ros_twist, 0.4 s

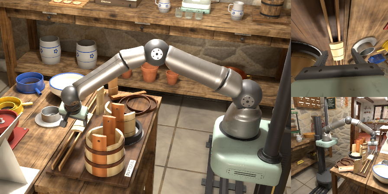R 725 38 92, 15 -48 -86, 99 3 15, 76. Base. Camera 187 1356 1042, 15 -85 -50, -98 -20 4

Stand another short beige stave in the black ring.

twist: {linear: {x: -0.005, y: 0.033, z: -0.031}, angular: {x: -0.55, y: 0.30, z: -0.09}}
gripper: {position: 0.076}
cmd_vel: {linear: {x: 0.000, y: 0.000}, angular: {z: 0.000}}
